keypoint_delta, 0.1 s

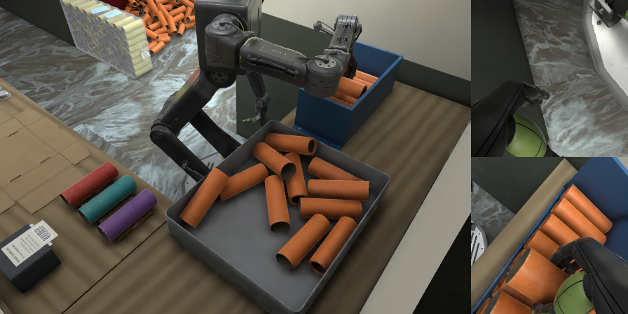R 342 751 1113, -24 91 -34, 57 42 71, 49, tips 15 12 124, 20 76 125, 4 77 126, -13 77 122, -27 77 109. L 77 1331 1546, -63 72 30, -74 -67 7, 96, tips 15 12 123, 21 -106 124, 4 -106 125, -13 -107 122, -28 -104 102. Base. Camera 1685, -1 71 70, 100 1 0

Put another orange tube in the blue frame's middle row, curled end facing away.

R504527493499499496505502501t500499500i500502500m500502500r500502500l500502500 L500500500t500500500 B500500500
